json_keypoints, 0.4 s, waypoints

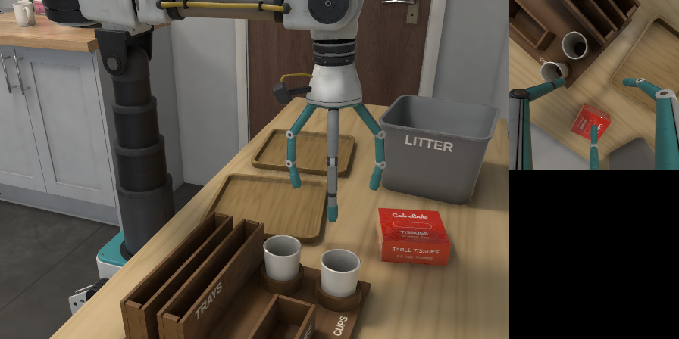R 645 -414 123, 6 -3 -100, -19 98 -4, 128, tips 0 -71 199, 61 35 199, -61 35 200. Base. Camera 778 -1090 497, -33 84 -44, 93 36 -1
{"arm": {"points": [637.0, -410.5, 242.3, 658.5, -487.0, 125.9, 630.7, -341.9, 119.3], "thumb": [0.0, -70.7, 199.3], "index": [60.8, 35.3, 199.4], "middle": [-60.5, 35.1, 199.5]}, "base": [0.0, 0.0, 0.000]}

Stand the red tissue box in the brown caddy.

{"arm": {"points": [696.4, -353.2, 199.9, 754.2, -409.2, 81.2, 646.7, -294.9, 78.7], "thumb": [0.0, -74.6, 199.2], "index": [65.2, 37.7, 199.3], "middle": [-64.9, 37.8, 199.4]}, "base": [0.0, -0.1, 0.000]}
